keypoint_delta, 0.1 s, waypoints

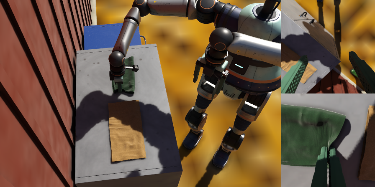R -106 1164 834, 0 100 0, 7 0 -100, 3. L 235 834 618, 0 100 0, 82 0 -58, 80. Camera 1178, 0 82 57, 100 0 0

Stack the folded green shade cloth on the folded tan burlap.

R500491501500500495500499504 L500500500
